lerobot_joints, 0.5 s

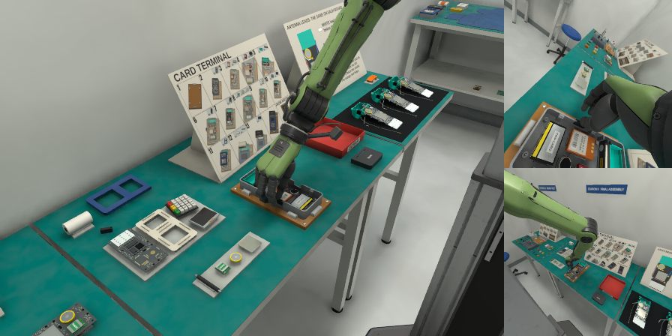R joints -46 45 80 4 46, 179 -468 871, 4 -5 -100, 100 -7 4, 11, tips 15 34 124, 24 60 125, 6 60 125, -10 40 66. Torso joints 942. Base. Camera 758 -57 1443, -63 -52 -57, -64 77 0
{"j1.pos": -46.3, "j2.pos": 45.2, "j3.pos": 79.8, "j4.pos": 4.0, "j5.pos": 46.4, "grip.pos": 11, "thumb_x.pos": 15.4, "thumb_y.pos": 34.0, "thumb_z.pos": 124.0, "index_x.pos": 24.0, "index_y.pos": 59.5, "index_z.pos": 125.4, "middle_x.pos": 6.0, "middle_y.pos": 60.2, "middle_z.pos": 125.1, "ring_x.pos": -9.9, "ring_y.pos": 40.2, "ring_z.pos": 65.8, "t1.pos": 942.2, "forward.pos": 0.0, "left.pos": 0.0, "turn_left.pos": 0.0}

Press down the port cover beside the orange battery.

{"j1.pos": -46.5, "j2.pos": 45.6, "j3.pos": 80.3, "j4.pos": 3.4, "j5.pos": 46.9, "grip.pos": 12, "thumb_x.pos": 15.2, "thumb_y.pos": 34.1, "thumb_z.pos": 124.3, "index_x.pos": 24.0, "index_y.pos": 59.6, "index_z.pos": 125.4, "middle_x.pos": 6.0, "middle_y.pos": 60.2, "middle_z.pos": 125.0, "ring_x.pos": -9.9, "ring_y.pos": 40.8, "ring_z.pos": 65.4, "t1.pos": 937.7, "forward.pos": 0.0, "left.pos": 0.0, "turn_left.pos": 0.0}
